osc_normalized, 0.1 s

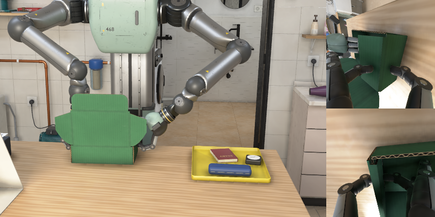R 486 -123 17, 7 -6 -100, 0 100 -6, 4, tips 0 -11 128, 23 91 138, 0 11 130, -23 82 143. L 489 90 67, 2 -78 -62, -2 62 -78, 34, tips 0 29 128, 23 -98 133, 0 -23 128, -23 -99 132. Base. Camera 2025 313 595, -97 -7 -25, -7 100 1

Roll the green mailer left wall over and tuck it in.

[0.000, 0.000, 0.000, 0.000, 0.000, 0.000, 1.00, 0.000, 0.000, 0.000, 0.000, 0.000, 0.000, 0.000, 0.000, 0.000, 0.000, 0.000, 0.000, 0.000, -0.007, -0.010, 0.103, 0.001, -0.001, 0.35, 0.000, 0.000, 0.000, 0.000, 0.005, 0.007, 0.000, -0.012, 0.005, 0.000, -0.008, 0.000, 0.000, 0.000, 0.000]
